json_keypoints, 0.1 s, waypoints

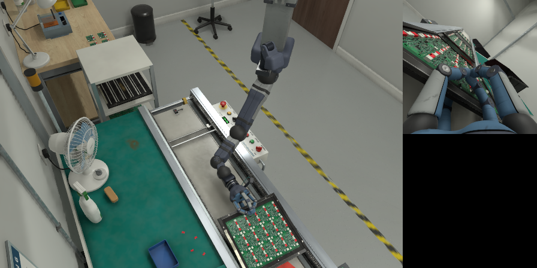R 621 104 858, 68 73 3, 73 -68 1, 0, tips 0 -8 141, 6 1 140, -4 3 137, -36 -1 146. Base. Camera 1369 136 2230, -62 -23 -76, -34 94 -1
{"arm": {"points": [539.9, 16.1, 854.8, 614.0, 110.9, 858.0, 628.7, 97.3, 858.1], "thumb": [0.0, -7.9, 140.9], "index": [6.4, 1.5, 140.3], "middle": [-4.0, 2.6, 137.5], "ring": [-36.5, -1.2, 146.0]}, "base": [0.0, 0.0, 0.000]}

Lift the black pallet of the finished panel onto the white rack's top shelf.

{"arm": {"points": [540.8, 18.0, 868.8, 614.3, 112.2, 883.6, 629.0, 98.6, 883.9], "thumb": [0.0, 2.0, 134.1], "index": [-10.3, 0.0, 128.5], "middle": [0.1, -8.8, 128.9], "ring": [1.6, 0.3, 129.4]}, "base": [0.0, -0.6, 0.000]}
